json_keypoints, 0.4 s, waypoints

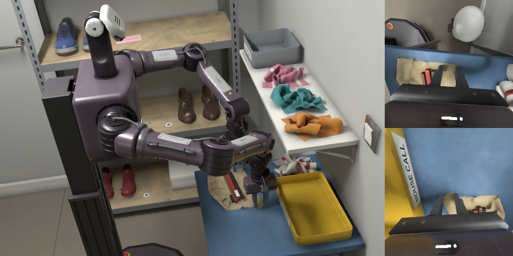R 522 -143 19, 0 0 -100, -100 -4 0, 28. L 486 72 18, 0 1 -100, 100 1 0, 30. Base. Camera 240 -1318 1207, 4 82 -57, 99 -12 -9
{"right": {"points": [522.0, -142.5, 138.6, 545.4, -141.7, 18.6, 497.9, -143.5, 18.7]}, "left": {"points": [486.7, 71.5, 137.6, 511.1, 72.4, 17.5, 461.5, 72.0, 17.6]}, "base": [0.0, 0.0, 0.000]}

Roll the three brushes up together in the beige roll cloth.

{"right": {"points": [520.7, -141.9, 136.4, 543.5, -141.4, 16.5, 499.0, -142.7, 16.3]}, "left": {"points": [485.2, 72.8, 135.5, 510.5, 72.5, 15.6, 460.9, 72.5, 15.4]}, "base": [0.0, -0.1, 0.000]}
